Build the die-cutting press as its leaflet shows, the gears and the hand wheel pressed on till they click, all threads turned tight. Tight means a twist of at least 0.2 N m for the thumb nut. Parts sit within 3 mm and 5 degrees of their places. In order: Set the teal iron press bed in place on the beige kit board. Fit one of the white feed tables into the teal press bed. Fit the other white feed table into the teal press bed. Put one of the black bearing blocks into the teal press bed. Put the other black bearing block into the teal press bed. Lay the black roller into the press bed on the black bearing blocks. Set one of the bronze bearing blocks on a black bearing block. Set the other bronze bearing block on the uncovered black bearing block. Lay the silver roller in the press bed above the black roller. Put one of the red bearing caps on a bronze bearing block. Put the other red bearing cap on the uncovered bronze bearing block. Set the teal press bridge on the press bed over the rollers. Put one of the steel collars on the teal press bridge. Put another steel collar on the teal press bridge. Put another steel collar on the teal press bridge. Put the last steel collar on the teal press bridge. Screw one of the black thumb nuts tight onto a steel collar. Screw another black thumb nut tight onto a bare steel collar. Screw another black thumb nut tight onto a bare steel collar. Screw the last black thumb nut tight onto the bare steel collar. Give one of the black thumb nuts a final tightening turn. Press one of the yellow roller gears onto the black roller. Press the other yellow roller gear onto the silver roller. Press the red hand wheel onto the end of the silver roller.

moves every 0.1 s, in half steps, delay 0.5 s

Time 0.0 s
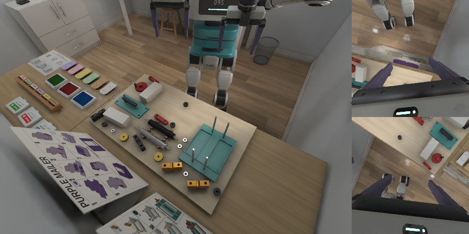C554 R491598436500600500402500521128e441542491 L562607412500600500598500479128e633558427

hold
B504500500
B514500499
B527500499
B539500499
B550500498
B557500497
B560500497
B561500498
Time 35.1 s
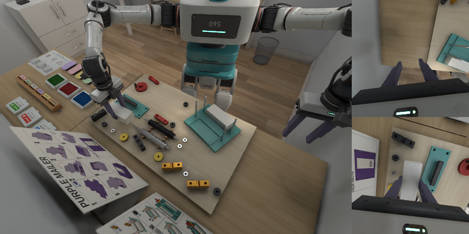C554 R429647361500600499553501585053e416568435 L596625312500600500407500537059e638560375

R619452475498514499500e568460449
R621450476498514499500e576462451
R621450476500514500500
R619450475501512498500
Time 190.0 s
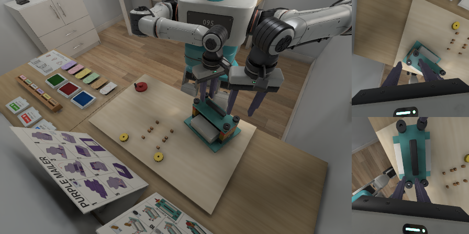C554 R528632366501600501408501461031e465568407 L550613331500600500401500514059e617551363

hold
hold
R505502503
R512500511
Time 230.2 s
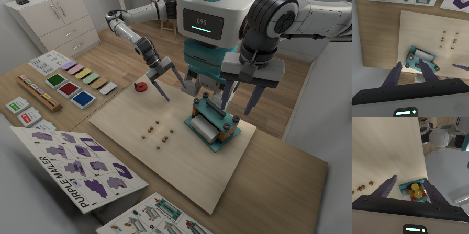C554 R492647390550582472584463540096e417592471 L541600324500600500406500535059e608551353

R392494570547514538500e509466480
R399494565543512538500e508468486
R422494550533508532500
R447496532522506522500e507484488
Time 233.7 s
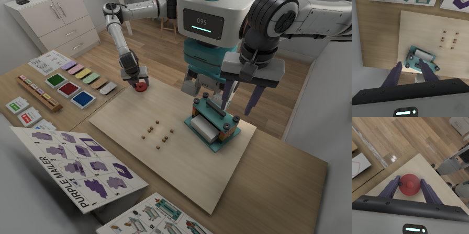C554 R440663425495591542599500511072e419581465 L541599324500600500406500535059e608551353

R589492447457494462500
R592496446455494461500
R593492444453492462500
R591490443449492464500e490530543
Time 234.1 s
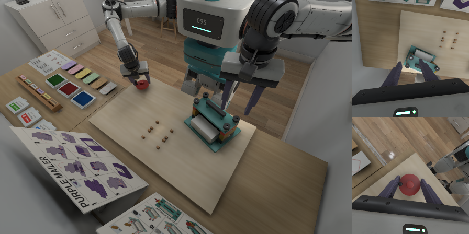C554 R446655422501594535599494513072e418578466 L541599324500600500406500535059e608551353

R590490445448494466500e495532538
R590490445449496469500
R589488444448496471500
R589486444445496471500
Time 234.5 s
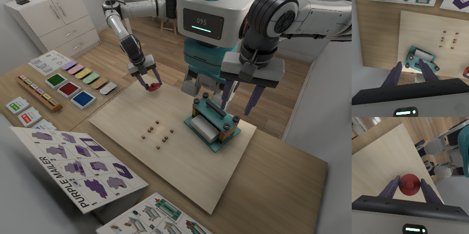C554 R465653410527596505593473523072e416581474 L541599324500600500406500535059e608551353

R586484445444498473500
R581484449446500477500
R576484455450502479500
R560488467461502483500
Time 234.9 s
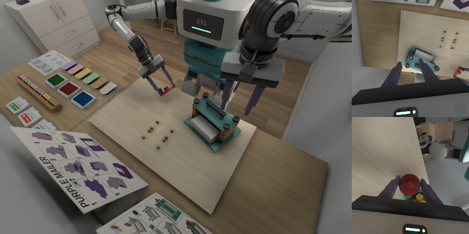C554 R485651398549583471584464540072e414589482 L541599324500600500406500535059e607552353

R540492479474500490500
R523496483487500495500
R516498484e510514483
R511500488e506506485
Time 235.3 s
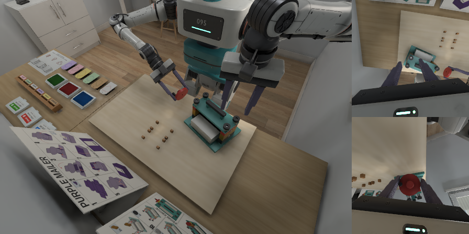C554 R503647386562555444578469555072e415600484 L541599324500600500406500535059e607552353

R507502492e503502490
hold
hold
hold
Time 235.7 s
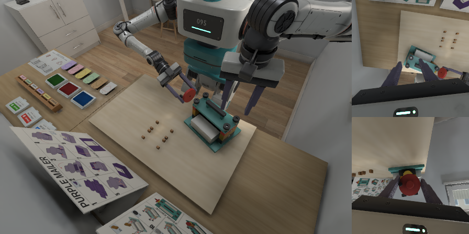C554 R511646381565541435576473559072e418610482 L541599324500600500406500535059e607552353

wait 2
R502502497499500502500
R504504493
R510502487
R514500483
R515498481
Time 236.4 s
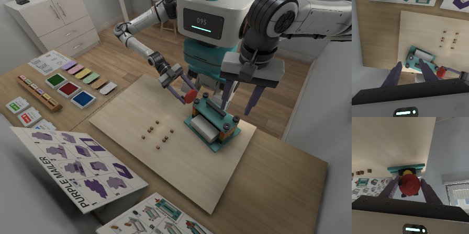C554 R512646380565541435576474559072e419611479 L541599324500600500406500535059e608551353

R514500483500502500500
R509500489
hold
hold
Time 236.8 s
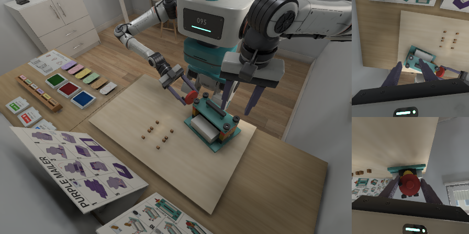C554 R513647378564541435576474559072e420612478 L541599324500600500406500535059e608551353

hold
R507498492
R514498483
R516500479
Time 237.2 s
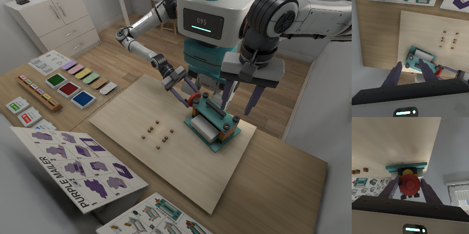C554 R516646375564541435577474559072e422616474 L541599324500600500406500535059e608551353

R514500483
R517498478
R520498472
R521498471 L506504494
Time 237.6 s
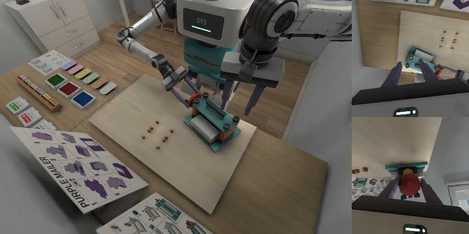C554 R517646373564541435577474559072e422616473 L541599324500600500406500535059e608551353

R520498472
R512498484e505502487
R503498495
R499498502
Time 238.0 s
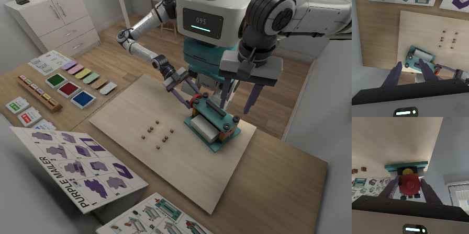C554 R518646373564541435577474559071e423617470 L540599324500600500406500535059e607551353

R494498506 L497500501
hold
R495498504498500499500
L499498502
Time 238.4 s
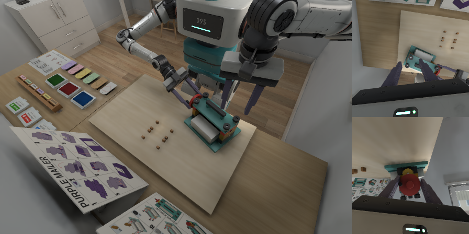C554 R518646372564541435576474559071e423616470 L541599324500600500406500535059e608551353

hold
hold
L500500500
hold
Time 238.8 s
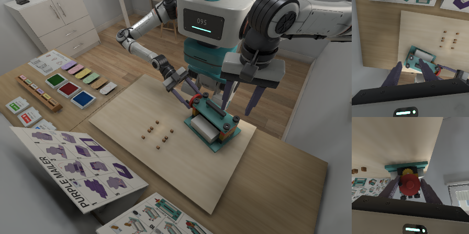C554 R518646373564541435576474559071e423616471 L541600323500600500406500535059e608551353

hold
R499498502
R501500498498500499518
hold
R501500498
hold
R499500502
R489500515
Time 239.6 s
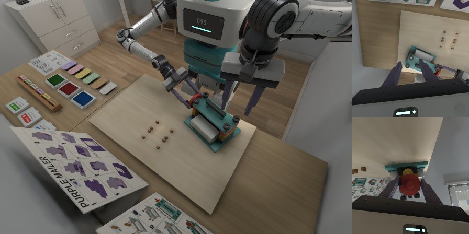C554 R518646373564541435577474559071e423616471 L541599324500600500406500535059e608551353

R473498531500500500471
R451494546
R433488554e464428572
R425484556502500501500e470428582
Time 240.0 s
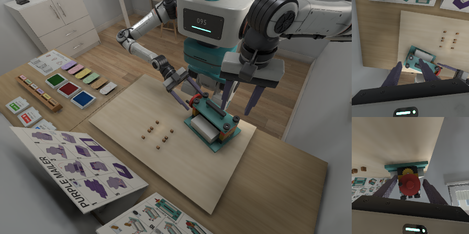C554 R518646372564541435576474559089e423616471 L541599324500600500406500535059e608551353

R421482554e485458597
R424482554
R429482552
R444486542
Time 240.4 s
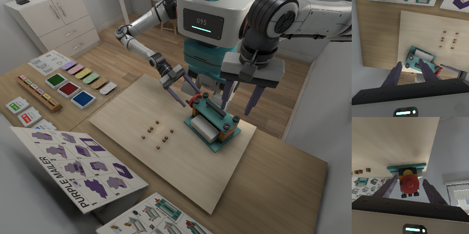C554 R512646379564540435577474559079e419612479 L541599324500600500406500535059e608551353

R463492530
R481496514
hold
hold
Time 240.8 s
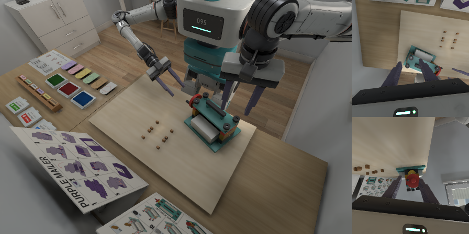C554 R495642391563541435577474558060e416602500 L541599324500600500406500535059e608551353

hold
hold
hold
hold
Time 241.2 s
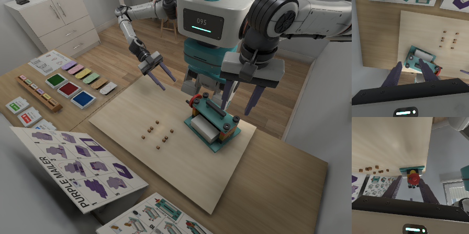C554 R486640398564541435577474559060e418600512 L541599324500600500406500535059e608551353

hold
hold
hold
hold
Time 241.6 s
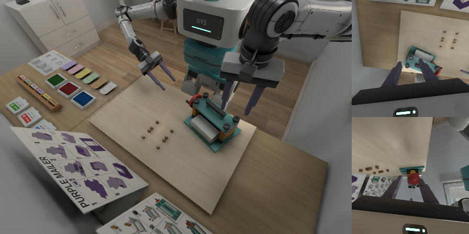C554 R486640398564541435577474559060e418600512 L541599324500600500406500535059e608551353

hold
hold
hold
hold
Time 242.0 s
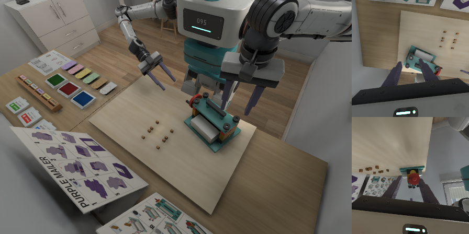C554 R486640398564541435577474559060e417600512 L541599324500600500406500535059e608551353

done
